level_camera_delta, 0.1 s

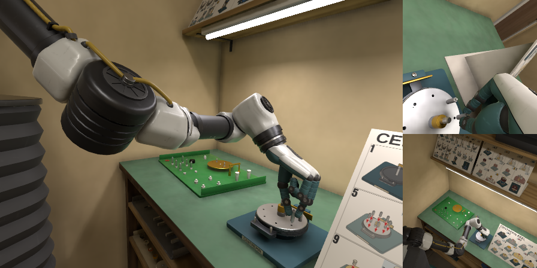R 202 238 432, -9 98 -18, 90 0 -44, 0, tips 15 38 125, 17 56 127, 7 44 64, -10 42 58, -22 41 52. Base. Camera 323, 1 19 98, 100 -4 0

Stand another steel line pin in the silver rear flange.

R500501500t501510497i502490496m500500500r500500500l501500501 B500500500
